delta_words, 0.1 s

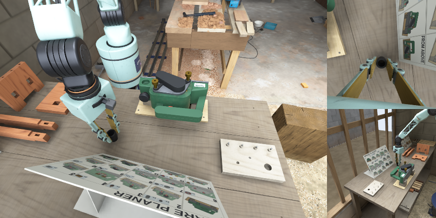R -233 534 323, 0 100 0, -49 0 -87, 38. Camera 582, -3 77 64, 100 4 0

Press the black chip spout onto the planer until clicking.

R right 0 tipaway 0 close 37
